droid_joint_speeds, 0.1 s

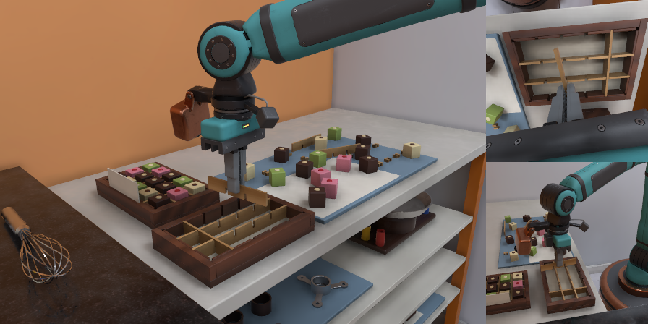R joints -45 4 102 0 73 20, 511 442 93, 0 0 -100, -42 91 0, 3. Camera -91 720 371, 85 -41 -34, -45 -89 -3

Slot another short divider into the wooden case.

[-0.09, 0.03, 0.11, 0.01, -0.17, 0.28, 1.00]
